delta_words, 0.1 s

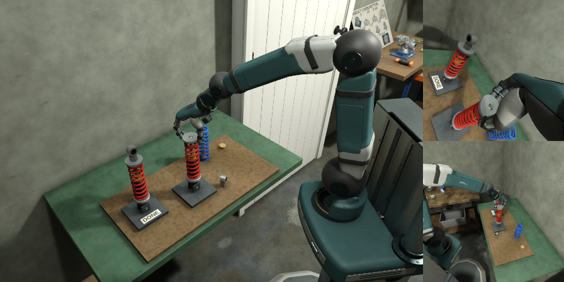R -86 658 893, 1 100 3, -89 -1 45, 47, tips 16 13 124, 21 75 125, 4 75 125. Base. Camera 928, -1 60 80, 100 2 0

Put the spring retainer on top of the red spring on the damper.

R right 1 down 9 close 15t501514499i500490498m500495499 B500500500
